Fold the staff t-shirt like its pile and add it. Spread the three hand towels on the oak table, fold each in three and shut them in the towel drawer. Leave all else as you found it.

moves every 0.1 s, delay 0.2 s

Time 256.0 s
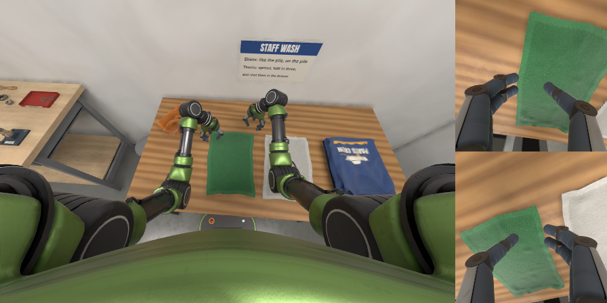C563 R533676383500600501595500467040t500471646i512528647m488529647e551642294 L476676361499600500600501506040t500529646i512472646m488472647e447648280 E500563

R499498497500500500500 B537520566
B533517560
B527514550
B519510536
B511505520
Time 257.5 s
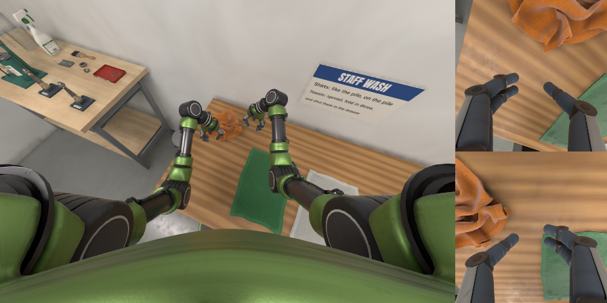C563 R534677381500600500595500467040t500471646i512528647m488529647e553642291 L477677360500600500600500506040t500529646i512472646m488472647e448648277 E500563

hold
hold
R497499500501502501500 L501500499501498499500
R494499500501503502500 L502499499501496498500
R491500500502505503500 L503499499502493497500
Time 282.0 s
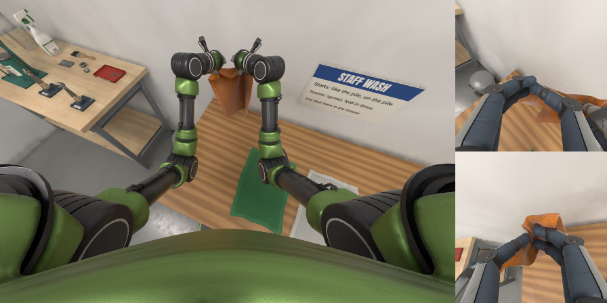C563 R513604407499564577589536471002t500491642i512511645m488509644e542636300 L483605407499564577594474523000t500505641i512499642m488492645e455635301 E500563

R503499498 L497499498
R505499498 L495499498
R506499499 L493499498
R507499499 L493499499
hold
L497499499
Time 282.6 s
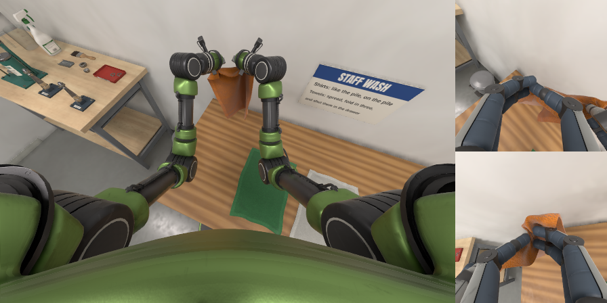C563 R515604407499564577589536471002t500491642i512511645m488509644e543636300 L482604407500564577594474523000t500505641i512499642m488492645e454635300 E500563

hold
hold
hold
B499501499
B493507493
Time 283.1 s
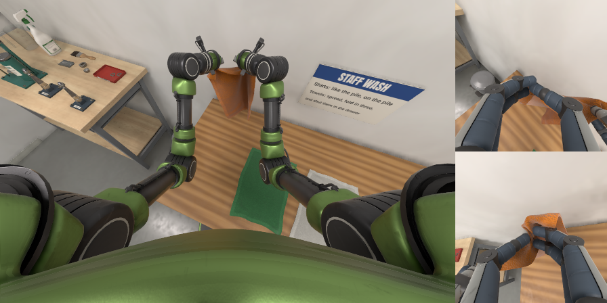C563 R516604407499564577589536471002t500491642i512511645m488509644e543636300 L480604407499564577594474523000t500505641i512499642m488491645e454635300 E500563

B483516484
L498498496500500500500 B473527474
L495496493 B465535466
B460541460
B457543458
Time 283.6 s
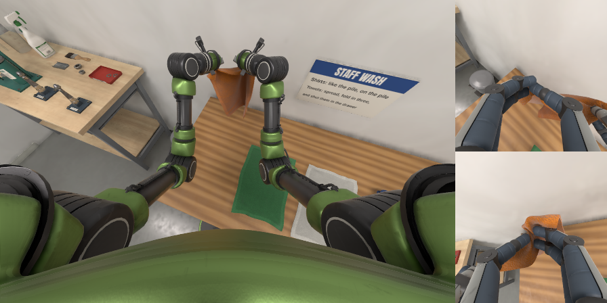C564 R515605406499564576588536471002t500491642i512511645m488509644e542636297 L480605406499565576594474523000t500505641i512499642m488492645e452635298 E500563

Lm500516493 B458542459
Ri500485493 B462538462
Rm500486494 B468532468
B476524476
B486514486
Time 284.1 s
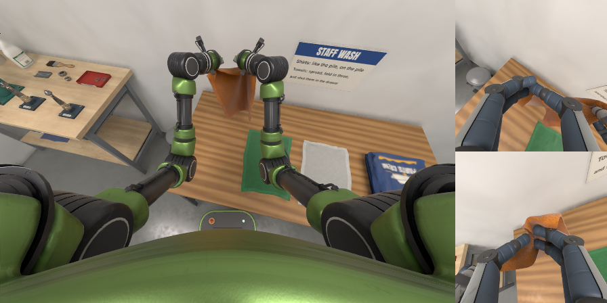C563 R516604408499564577589536471002t500491642i512511645m488509644e544636301 L481604408499564577594474523000t500505641i512499642m488492645e454635302 E500563

B496507493
B502511494
B504524488
B504539480
B505550474
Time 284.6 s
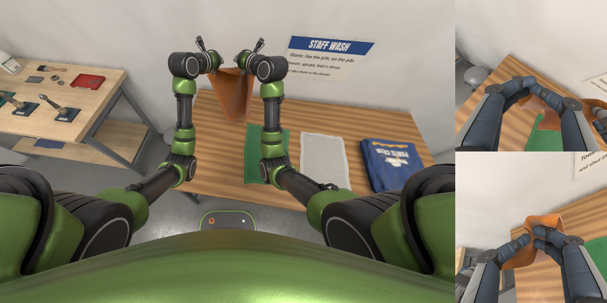C563 R516604408499564577589536471002t500491642i512511645m488509644e543636301 L480604408499564576594474523000t500505641i512499642m488492645e453635302 E500563

B505556472
B505557472
B505552474
B505543477
B504531483
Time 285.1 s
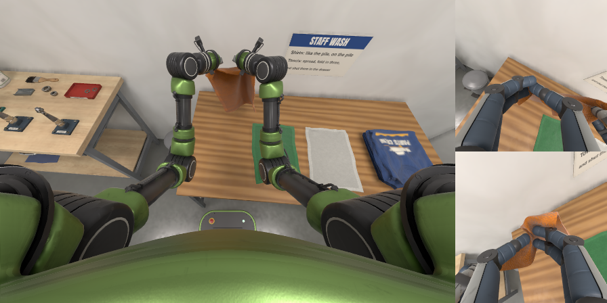C563 R516604407499564577589536471002t500491642i512511645m488509644e545636300 L480604407500564577594473523000t500505641i512499642m488492645e455635301 E500563

B503517491
hold
hold
hold
hold
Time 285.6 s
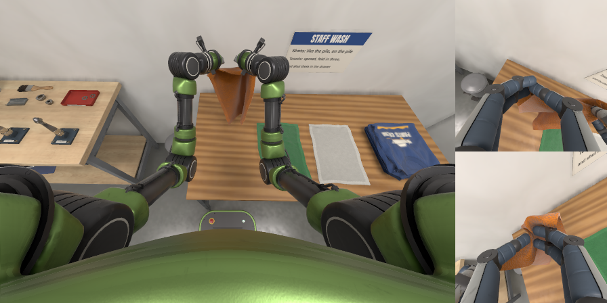C563 R517604407499564577589536471002t500491642i512511645m488509644e545636299 L481605407500564576594474523000t500505641i512499642m488492645e456635300 E500563

hold
hold
hold
hold
hold
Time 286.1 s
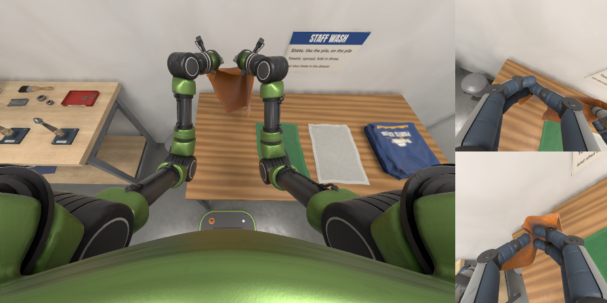C563 R516604408499564577589536471002t500491642i512511645m488509644e543636300 L480605407499564576594474523000t500505641i512499642m488492645e453635301 E500563

hold
hold
hold
hold
hold
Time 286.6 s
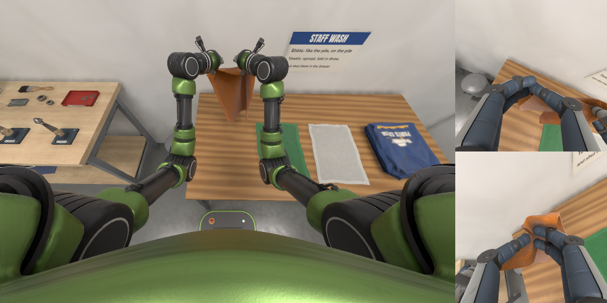C563 R516604407499564577589536471002t500491642i512511645m488509644e543636300 L480604407499564576594474523000t500505641i512499642m488492645e454635301 E500563

hold
hold
hold
hold
hold
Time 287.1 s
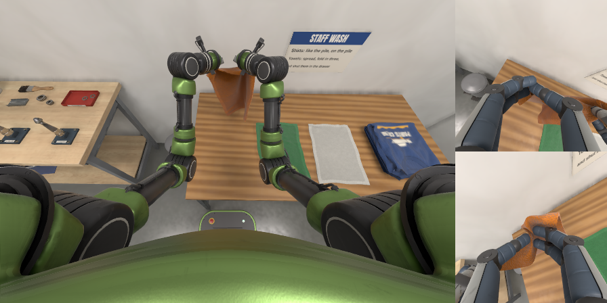C563 R516604407499564577589536471002t500491642i512511645m488509644e543636300 L480605407499564576594474523000t500505641i512499642m488492645e454635301 E500563

hold
hold
hold
hold
hold
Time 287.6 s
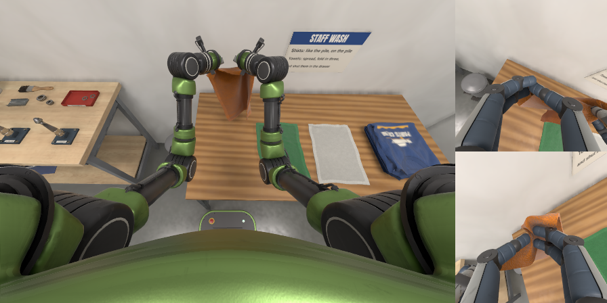C563 R516604407499564577589536471002t500491642i512511645m488509644e543636300 L480605407499564576594474523000t500505641i512499642m488492645e454635301 E500563

hold
hold
hold
hold
hold
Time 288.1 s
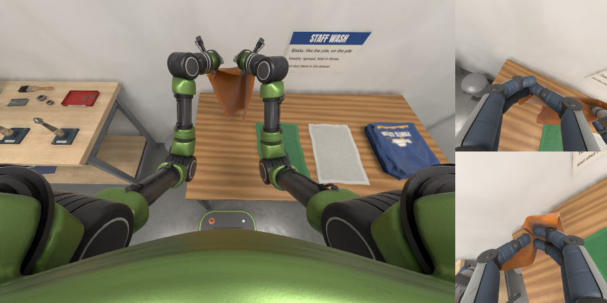C563 R516604407499564577589536471002t500491642i512511645m488509644e543636300 L480604407499564576594474523000t500505641i512499642m488492645e454635301 E500563

hold
hold
hold
hold
hold
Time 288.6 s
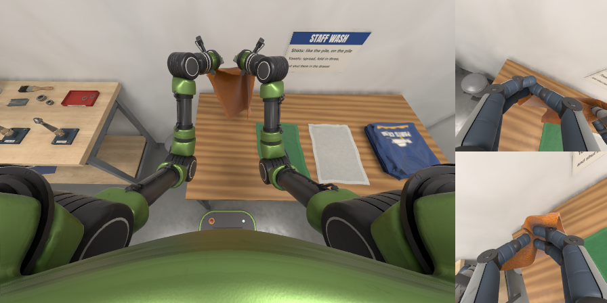C563 R516604407499564577589536471002t500491642i512511645m488509644e543636300 L480604407499564576594474523000t500505641i512499642m488492645e454635301 E500563

hold
hold
hold
hold
hold
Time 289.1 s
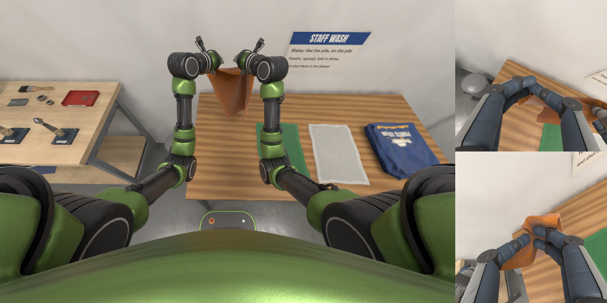C563 R516604407499564577589536471002t500491642i512511645m488509644e543636300 L480604407499564576594474523000t500505641i512499642m488492645e454635301 E500563

hold
hold
hold
hold
hold
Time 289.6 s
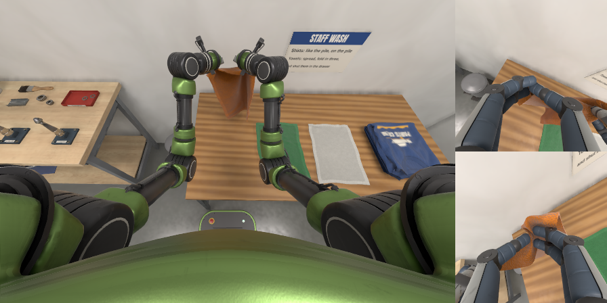C563 R516604407499564577589536471002t500491642i512511645m488509644e543636300 L480604407499564576594474523000t500505641i512499642m488492645e454635301 E500563

hold
hold
hold
hold
hold
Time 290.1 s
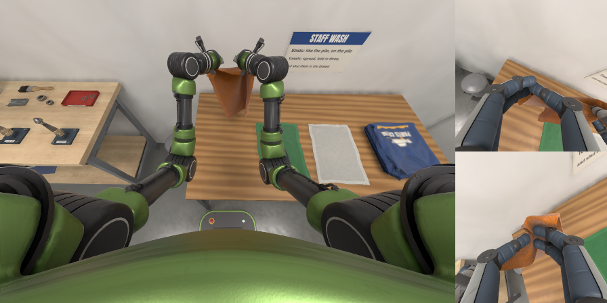C563 R516604407499564577589536471002t500491642i512511645m488509644e543636300 L480604407499564576594474523000t500505641i512499642m488492645e454635301 E500563

hold
hold
hold
R499500499498500500500 L500496498
R499500499496500500500 L500492498499499499500
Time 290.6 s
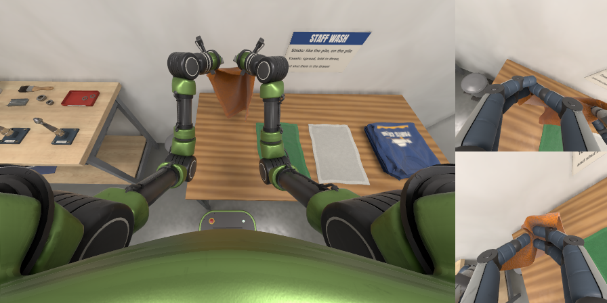C563 R516604407499564577589536471002t500491642i512511645m488509644e543636300 L480604407499564576594474523000t500505641i512499642m488492645e454635301 E500563

R499501499494500500500 L500487497
R498502499492500500500 L499485497498499499500
R498502499491500500500 L499484496498499499500
R498501499491500500500 L499483496
R498501499492500500500 L500484496499499499500
